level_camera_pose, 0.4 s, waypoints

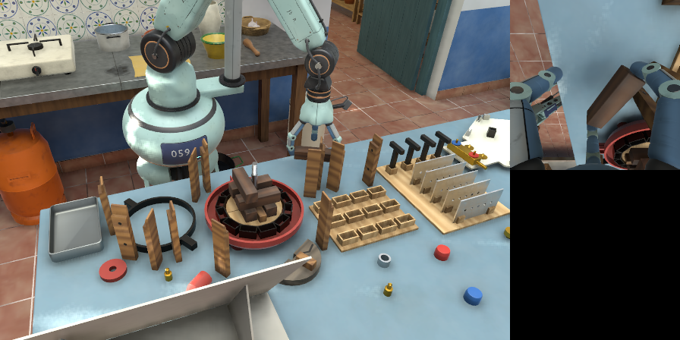R 166 612 945, 1 100 0, -16 0 -99, 103, tips 0 -56 147, 55 26 147, -55 26 147. Base. Camera 687, 0 59 81, 100 -1 0
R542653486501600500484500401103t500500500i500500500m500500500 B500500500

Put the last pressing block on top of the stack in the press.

R539621482501600500475500403088i485497500m515497500
